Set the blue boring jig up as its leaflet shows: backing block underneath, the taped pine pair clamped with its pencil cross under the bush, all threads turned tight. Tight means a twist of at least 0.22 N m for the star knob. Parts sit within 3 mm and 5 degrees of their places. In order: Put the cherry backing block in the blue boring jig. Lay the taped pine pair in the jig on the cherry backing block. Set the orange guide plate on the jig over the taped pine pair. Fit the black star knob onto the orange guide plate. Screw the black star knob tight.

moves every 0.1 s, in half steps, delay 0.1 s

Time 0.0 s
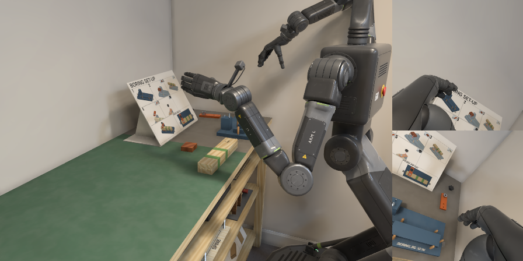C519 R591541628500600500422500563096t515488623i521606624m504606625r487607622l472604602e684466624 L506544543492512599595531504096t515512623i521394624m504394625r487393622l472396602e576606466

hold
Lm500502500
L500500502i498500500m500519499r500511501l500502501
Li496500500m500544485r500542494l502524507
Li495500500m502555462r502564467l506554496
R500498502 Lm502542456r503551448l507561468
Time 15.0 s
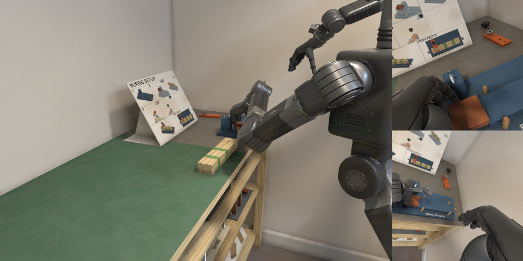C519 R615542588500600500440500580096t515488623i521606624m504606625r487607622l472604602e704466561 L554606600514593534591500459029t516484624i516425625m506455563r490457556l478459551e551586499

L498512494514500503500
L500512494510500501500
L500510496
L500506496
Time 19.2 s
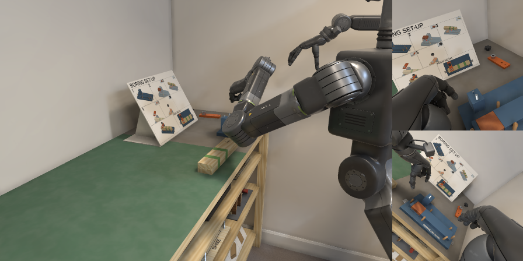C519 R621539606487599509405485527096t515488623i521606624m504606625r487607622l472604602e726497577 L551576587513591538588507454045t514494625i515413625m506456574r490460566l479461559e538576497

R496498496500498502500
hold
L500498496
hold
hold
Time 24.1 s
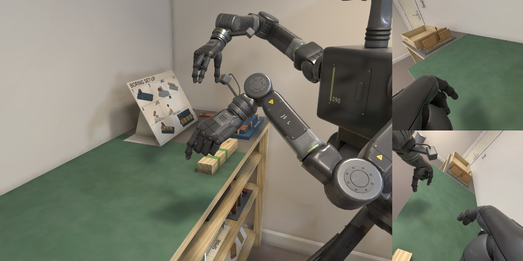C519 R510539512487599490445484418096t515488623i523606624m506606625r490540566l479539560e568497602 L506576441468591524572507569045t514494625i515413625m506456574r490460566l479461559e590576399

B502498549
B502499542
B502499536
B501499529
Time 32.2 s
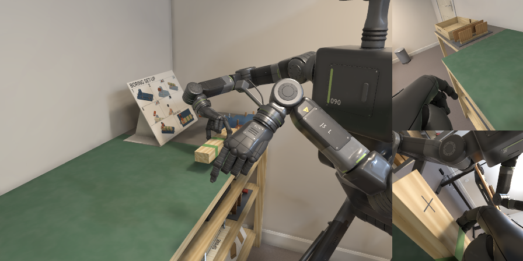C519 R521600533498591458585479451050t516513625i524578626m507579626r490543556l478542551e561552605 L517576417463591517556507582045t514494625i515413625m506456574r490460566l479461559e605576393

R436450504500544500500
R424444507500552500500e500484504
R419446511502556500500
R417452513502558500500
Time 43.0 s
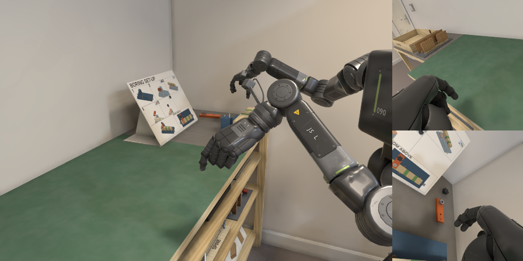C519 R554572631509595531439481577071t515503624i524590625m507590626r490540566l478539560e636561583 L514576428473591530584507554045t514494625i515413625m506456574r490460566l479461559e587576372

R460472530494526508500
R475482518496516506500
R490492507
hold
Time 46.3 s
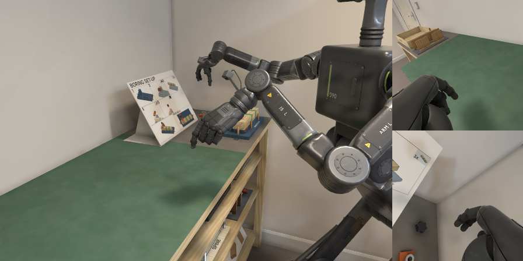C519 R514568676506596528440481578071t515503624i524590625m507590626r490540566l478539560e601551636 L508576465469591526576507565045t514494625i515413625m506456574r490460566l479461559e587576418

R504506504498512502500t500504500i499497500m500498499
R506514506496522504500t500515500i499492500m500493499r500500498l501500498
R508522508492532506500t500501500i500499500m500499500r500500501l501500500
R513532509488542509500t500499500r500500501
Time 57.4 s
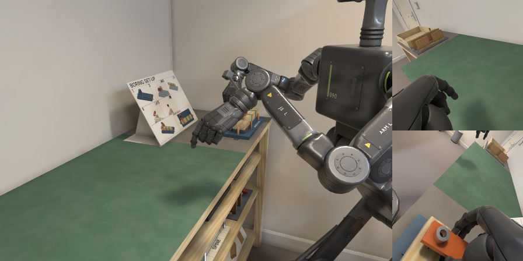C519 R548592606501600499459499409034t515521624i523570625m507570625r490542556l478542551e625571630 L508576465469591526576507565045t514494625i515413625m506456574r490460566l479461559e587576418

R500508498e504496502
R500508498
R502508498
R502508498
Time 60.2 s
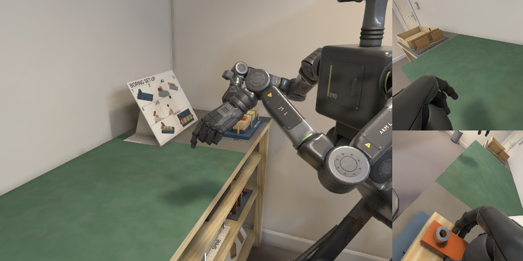C519 R547596606501600499459499409041t515517625i523573626m506573626r490542556l478542551e626571630 L508576465469591526576507565045t514494625i515413625m506456574r490460566l479461559e587576418

Ri500509500m500509500r500499506l501498505
Rt500496500r500499506l500499504
Rl500499503
Rr500500502l501498503
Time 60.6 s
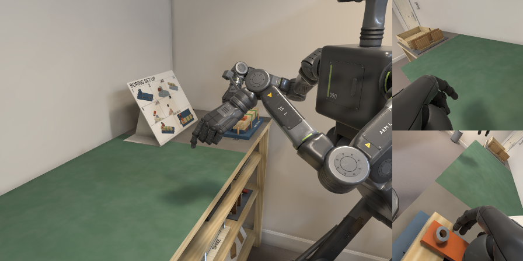C519 R547597606501600499459499409056t515511625i523582626m507582626r490540562l478540555e626571630 L508576465469591526576507565045t514494625i515413625m506456574r490460566l479461559e587576418

Rr500500502l501498503
R502496498r500500502
R502492498r500500502
R500476500r500500502l500501501
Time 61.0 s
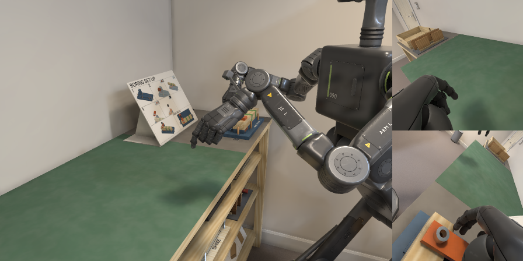C519 R548596606501600499459499409056t515511625i523582626m507582626r490540564l479538558e626571630 L508576465469591526576507565045t514494625i515413625m506456574r490460566l479461559e587576418

R496454502502504498500
R487434513500512498500l500501501
R475420526500524498500
R461416546500540498500
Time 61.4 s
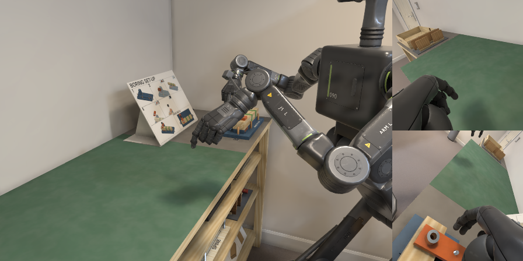C519 R545584609502600498451499413056t515511625i523582626m507582626r490540566l478539559e622567632 L508576465469591526576507565045t514494625i515413625m506456574r490460566l479461559e587576418

R452420565500552498500
R451428585500560498500
R454438599502562500500e479464513
R464450602504556502500e485468511
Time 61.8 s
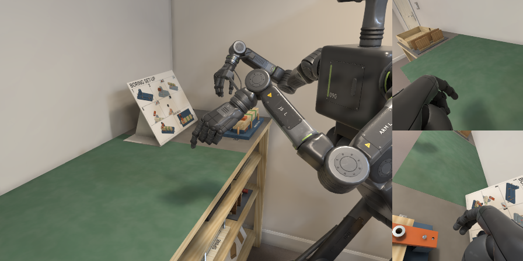C519 R535570626502600497421500439056t515511625i523582626m506582626r490540566l478539559e616560635 L508576465469591526576507565045t514494625i515413625m506456574r490460566l479461559e587576418

R476462596504548502500e488474509
R485472577504536502500
R491482553504524502500
R496490526504512502500
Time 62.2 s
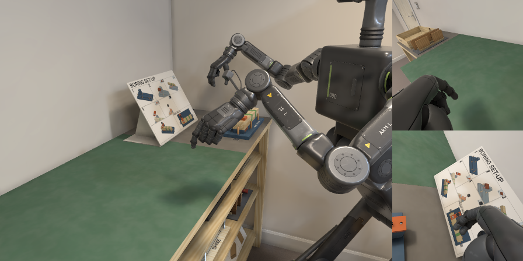C519 R532564642501600498408500462056t515511625i523582626m506582626r490540566l478539559e614556636 L508576465469591526576507565045t514494625i515413625m506456574r490460566l479461559e587576418

hold
R502498500
R502498498500500500500
hold
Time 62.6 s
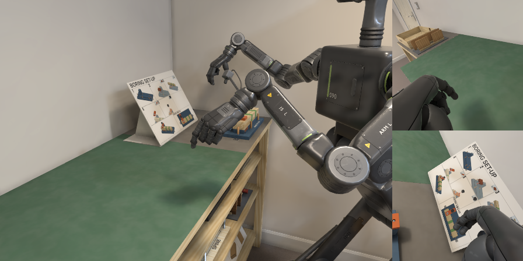C519 R531563644500600499407500464056t515511625i523582626m506582626r490540566l478539559e614556636 L508576465469591526576507565045t514494625i515413625m506456574r490460566l479461559e587576418

hold
Rt500497500i499504500m499494498
Rt500490501i497512501m498481487
Rt500482500i494516500m499464466
Rt500480498i494515499m501470458
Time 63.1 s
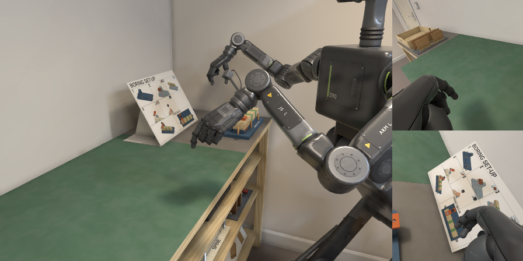C519 R531563644500600499407500464061t515501626i520594626m505560611r490540566l478539559e614556636 L508576465469591526576507565045t514494625i515413625m506456574r490460566l479461559e587576418

Ri495512497m501483467
hold
Rm500498493
Rm500500495
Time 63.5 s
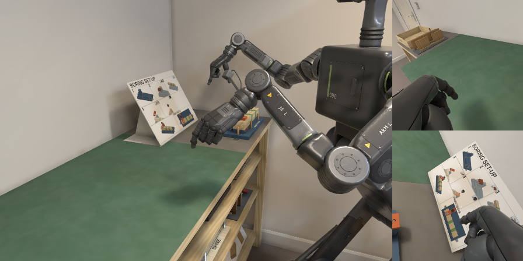C519 R531563644500600499407500464070t515488623i516603625m506543578r490540566l478539559e614556636 L508576465469591526576507565045t514494625i515413625m506456574r490460566l479461559e587576418

hold
hold
B499497505
B495490518
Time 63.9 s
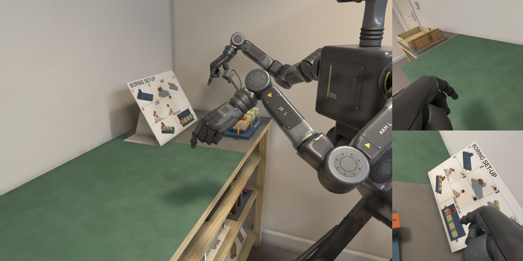C519 R531563643500600499407500463070t515488623i516603625m506544574r490540566l478539559e614556637 L508576464469591526576507565045t514494625i515413625m506456574r490460566l479461559e587576419

B490480536
B487471551
B485466559
B484465560
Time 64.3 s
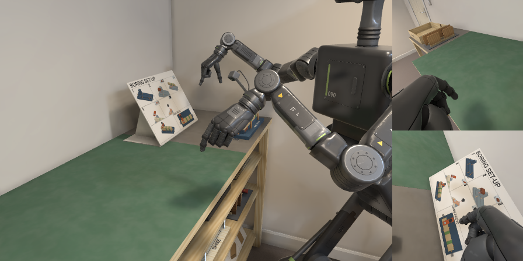C519 R515563640500600499413500451070t515488623i516603625m506544574r490540566l478539559e598556644 L517576459466591522566507575045t514494625i515413625m506456574r490460566l479461559e601576425

B486469553
B490477541
B495488522
hold
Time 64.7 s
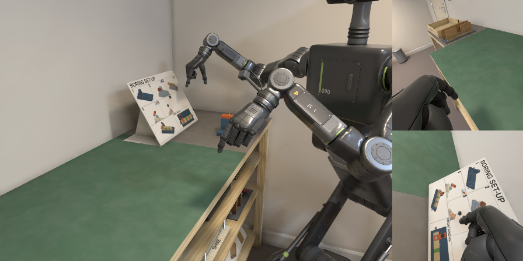C519 R501564636501600499420500441070t515488623i516603625m506544574r490540566l478539559e583556649 L525575457463591517557507582045t514494625i515413625m506456574r490460566l479461559e613577431

hold
hold
hold
hold
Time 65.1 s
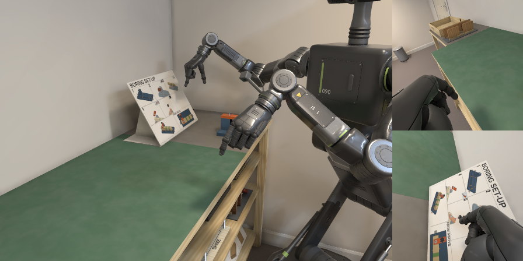C519 R501563634501600500419500441070t515488623i516603625m506544574r490540566l478539559e583556649 L525576455463591518557507582045t514494625i515413625m506456574r490460566l479461559e613577431

hold
hold
hold
hold
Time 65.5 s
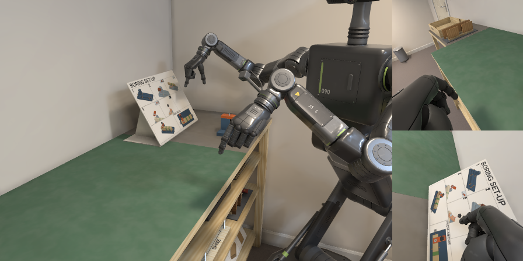C519 R501563635501600499419500441070t515488623i516603625m506544574r490540566l478539559e583556649 L525576456463591518557507582045t514494625i515413625m506456574r490460566l479461559e613576431

hold
hold
L500498500
hold
hold
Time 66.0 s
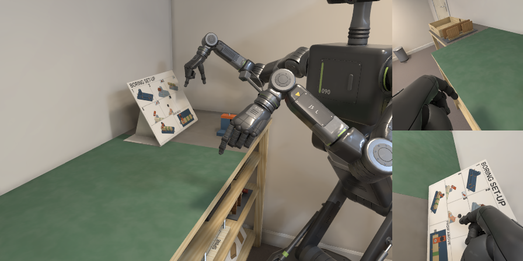C519 R501563635501600499419500441070t515488623i516603625m506544574r490540566l478539559e583556649 L525576456463591518557507582045t514494625i515413625m506456574r490460566l479461559e613576431

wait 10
R507500510500506500500t500505501i499499500
R516504525500512502500t500511502i499493501
R527508550500524504500t500516501i500489500
R534514574498536504500t500513500i500492499
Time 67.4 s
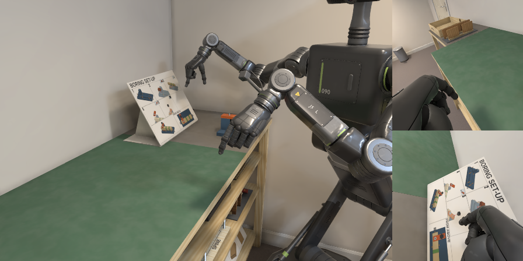C519 R503564638500600499416499446059t515495624i515596627m506544574r490540566l478539559e586560649 L525576456463591518557507582045t514494625i515413625m506456574r490460566l479461559e613576431

R538522598498548504500t500510500
R537530612498556504500t500504500i500499499
R525538617500560504500i500499500e542526498
R511546616500562502500t500507500i500493501m500500499
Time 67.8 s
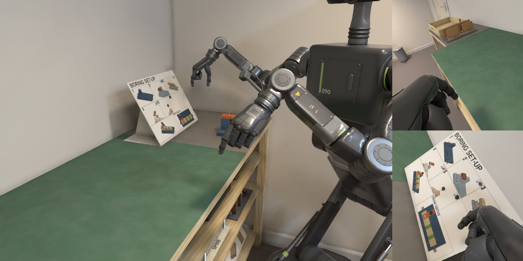C519 R510570659496600498403496478044t515507625i515590625m506544574r490540566l478539559e595567648 L525576456463591518557507582045t514494625i515413625m506456574r490460566l479461559e613576431

R491554615500562498500t500501500i500497500m501500500
R474560608500560498500t500504500i500494500
R456566595502558496500t500498500i500500499m500500501
R443572586502556496500t500498500
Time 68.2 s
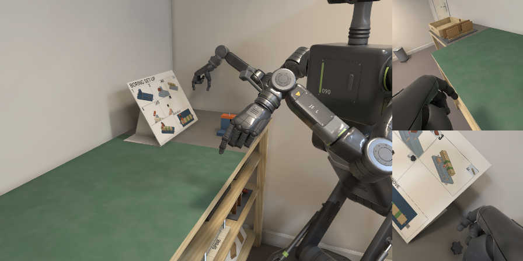C519 R508582682497600498402497520038t515511625i515584625m507544574r490540566l478539559e594567648 L525575456463591518557507582045t514494625i515413625m506456574r490460566l479461559e613576431

R436566570504548496500i500502500
R441558554504540498500
R456538537504528498500
R473522522504518500500
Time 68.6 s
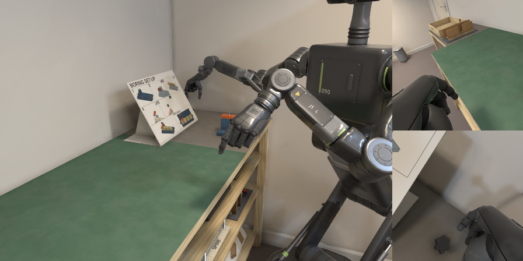C519 R497596696500600499413500550041t515508625i515586625m506544575r490540566l478539559e583562647 L525576456463591518557507582045t514494625i515413625m506456574r490460566l479461559e613576431

R487506509
hold
R500496498
R500496498500500500500
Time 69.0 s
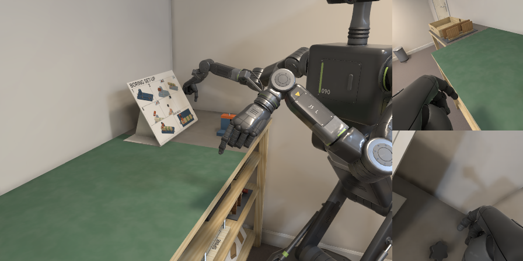C519 R494598698500600500416500554041t515508625i515585625m506544575r490540566l478539559e582561647 L525576456463591518557507582045t514494625i515413625m506456574r490460566l479461559e613576431

R500498498
hold
hold
hold
R502504496t500502500i500497500
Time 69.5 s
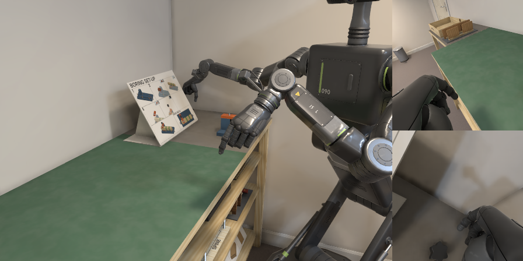C519 R494598698500600500416500555041t515508625i515585625m506544575r490540566l478539559e581561647 L525576456463591518557507582045t514494625i515413625m506456574r490460566l479461559e613576431

R502512496500502500500t500504500i500495500
R502526496500504500500i500495500
R502536498500504500500t500503500e504506498
R502544498500504500500i500497500
